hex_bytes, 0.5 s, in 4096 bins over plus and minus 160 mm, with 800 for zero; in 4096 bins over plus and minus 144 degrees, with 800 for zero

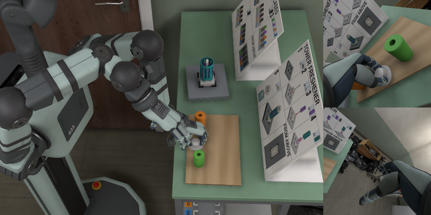R -37 877 623, 0 100 0, 87 0 -50, 81, tips 13 -10 103, 18 89 104, 3 90 105, -11 90 102. L 40 1276 861, 0 100 0, -99 0 -13, 26, tips 13 -19 105, 18 -57 105, 3 -58 106, -11 -57 102. Base. Camera 2165, -5 78 63, 100 7 0

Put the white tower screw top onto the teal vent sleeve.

8008008008008008000008008008008008008008008008008008008007FA8017D4800800800E337FF7927E48018127F78038177F780081A800800800800
